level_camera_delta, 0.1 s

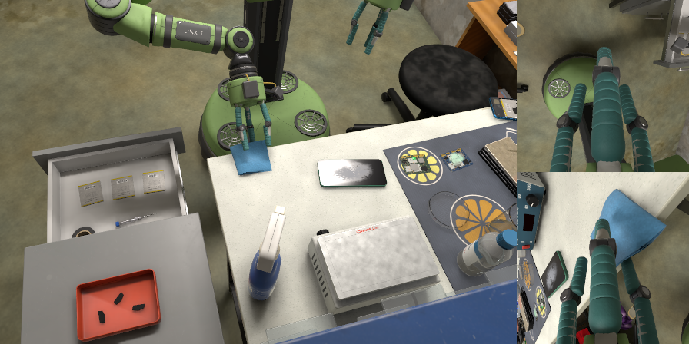R 34 761 533, 21 56 -80, -91 41 6, 48. L 279 637 739, -22 90 -37, -67 -41 -62, 46. Camera 1051, 5 86 51, 100 -5 0

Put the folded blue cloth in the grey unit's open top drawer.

R500502503500500500488 L500500500500500500500
